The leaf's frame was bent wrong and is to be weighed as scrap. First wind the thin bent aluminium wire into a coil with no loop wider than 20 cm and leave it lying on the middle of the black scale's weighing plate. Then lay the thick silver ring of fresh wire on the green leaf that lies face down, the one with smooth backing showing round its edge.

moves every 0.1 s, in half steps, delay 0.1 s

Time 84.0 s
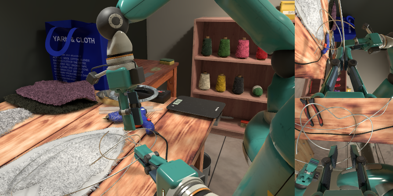C522 R491568380517597480540512591028e541483420 L498571349448500585501400500000e544503280

R540498510517598472500
R540512504516586474500
R540528497515570477500
R528534495509542486500
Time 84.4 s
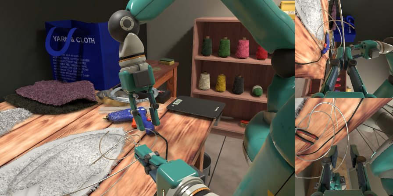C522 R501571381522595478593486535028e544480422 L498571349448500585501400500000e544503280

R516532496
R507518497500502500500
hold
R502496499
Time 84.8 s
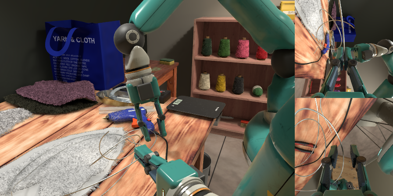C522 R504576380523595478596482523028e543482422 L498571349448500585500400500000e544503280

hold
R502498499500500500472
hold
hold
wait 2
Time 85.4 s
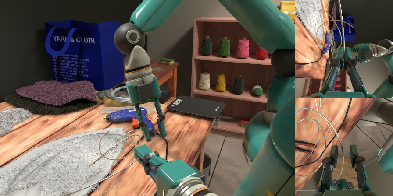C522 R504576380523595478596482523022e543481422 L498571349448500585500400500000e544503280

hold
hold
hold
hold
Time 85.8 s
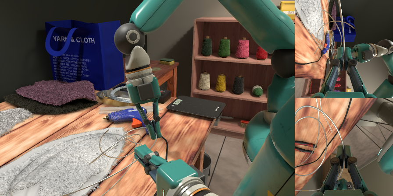C522 R504576380523595478596482523001e543481422 L498571349448500585500400500000e544503280

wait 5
L500498500500500500513
hold
hold
hold
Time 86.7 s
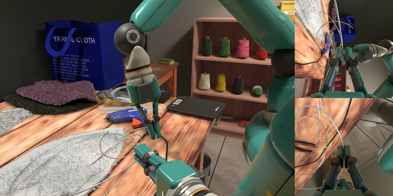C522 R504576380523595478596482523001e543481422 L497571349448500585500400500010e544504280

hold
hold
hold
R498498516498490501500 L503496501
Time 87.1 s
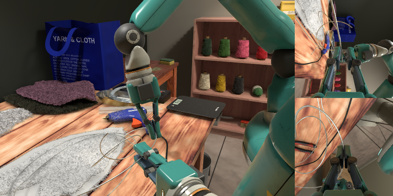C522 R504576380523595478596482523001e543482422 L497571349448500585500400500014e544504280

R494500535497476503500 L503496501500498500500
R488502556497462508500 L501496504
R483504571498454512500 L498498507500498500500
R475504574497450514500 L495498509500498500500
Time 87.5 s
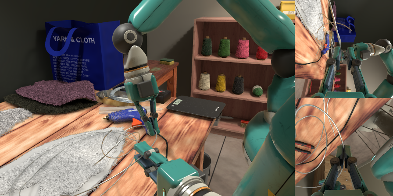C522 R502577387524595480591485539001e543482425 L498571350447500585500400500014e544503281

R469504570498448516500 L495498510500498500500
R464506568498448516500 L495500510500496500500
R458506564496448517500 L495500510
R452508559496448517500 L495500510500498500500
